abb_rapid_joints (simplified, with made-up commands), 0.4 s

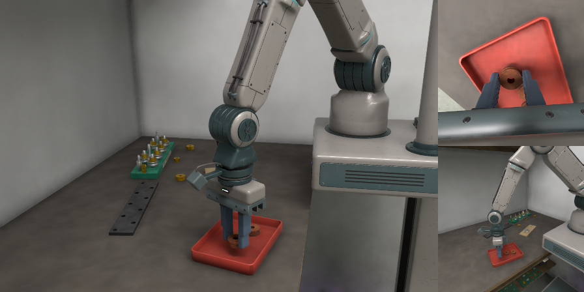R joints -64 44 -7 111 11 26 -8, 309 406 840, 0 0 -100, 84 -54 0, 31. Torso joints 562. Base. Camera 169 1090 1252, 23 -92 -31, -97 -23 -3
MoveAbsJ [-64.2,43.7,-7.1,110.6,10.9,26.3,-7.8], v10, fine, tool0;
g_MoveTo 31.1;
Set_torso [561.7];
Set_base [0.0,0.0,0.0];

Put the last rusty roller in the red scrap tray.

MoveAbsJ [-63.8,46.2,-6.5,110.2,11.1,24.3,-8.0], v60, fine, tool0;
g_MoveTo 41.1;
